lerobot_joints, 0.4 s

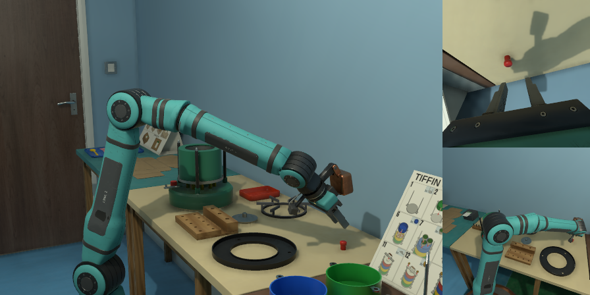R joints 65 10 101 38 44 -64, 483 -673 86, 59 -24 -77, 39 92 0, 38. Camera -800 -1504 614, 68 71 -20, 72 -70 -2
{"j1.pos": 64.9, "j2.pos": 10.4, "j3.pos": 100.7, "j4.pos": 38.4, "j5.pos": 44.0, "j6.pos": -64.5, "grip.pos": 35}

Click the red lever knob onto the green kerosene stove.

{"j1.pos": 65.4, "j2.pos": 12.2, "j3.pos": 101.5, "j4.pos": 41.0, "j5.pos": 42.2, "j6.pos": -67.7, "grip.pos": 35}
